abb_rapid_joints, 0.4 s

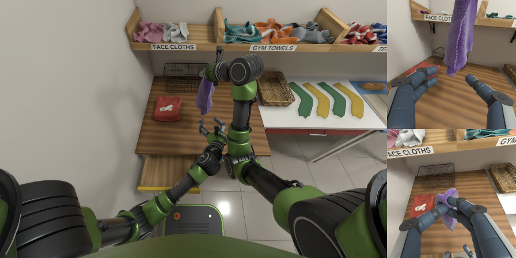R joints -11 30 126 31 -100 105, 640 -82 1231, 75 -2 -66, -2 -100 0, 0, tips 0 -15 142, 12 0 146, -12 -3 144. L joints -52 -3 110 -48 -34 142, 533 -80 1040, 96 22 -15, 23 -97 0, 51, tips 0 35 146, 12 -34 147, -12 -34 147. Torso joints 647. Base. Head 0 57. Camera 103 0 1639, 54 0 -84, 0 -100 0
T_ROB_R: MoveAbsJ [-10.5,29.8,125.9,31.2,-99.9,105.1], vmax, fine, tool0;
T_ROB_R: g_MoveTo 0.0;
T_ROB_R: Set_thumb [0.0,-14.6,141.6];
T_ROB_R: Set_index [11.5,-0.3,146.0];
T_ROB_R: Set_middle [-11.5,-2.6,143.8];
T_ROB_L: MoveAbsJ [-52.0,-3.0,109.8,-48.1,-33.8,141.5], vmax, fine, tool0;
T_ROB_L: g_MoveTo 51.4;
T_ROB_L: Set_thumb [0.0,34.9,145.5];
T_ROB_L: Set_index [11.5,-33.6,146.9];
T_ROB_L: Set_middle [-11.5,-33.6,146.6];
Set_torso [647.1];
Set_base [0.0,0.0,0.0];
Set_head [0.0,57.2];

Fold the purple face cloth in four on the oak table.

T_ROB_R: Set_thumb [0.0,6.9,130.8];
T_ROB_R: Set_index [11.5,-22.0,132.6];
T_ROB_R: Set_middle [-11.5,-19.7,133.1];
T_ROB_L: MoveAbsJ [-48.5,-1.3,108.1,-43.4,-31.5,137.2], vmax, fine, tool0;
T_ROB_L: g_MoveTo 36.5;
T_ROB_L: Set_thumb [0.0,29.6,144.6];
T_ROB_L: Set_index [11.5,-28.3,145.9];
T_ROB_L: Set_middle [-11.5,-28.6,145.6];
Set_base [-0.1,0.0,0.0];
